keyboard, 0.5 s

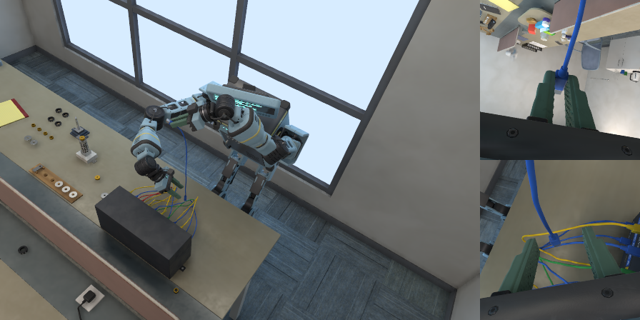R -117 1320 1017, 69 73 -4, -6 1 -100, 50. L -133 903 1015, -86 50 6, -7 0 -100, 13. Base. Camera 1568, 9 72 68, 99 -12 0

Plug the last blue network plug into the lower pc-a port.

L> x13
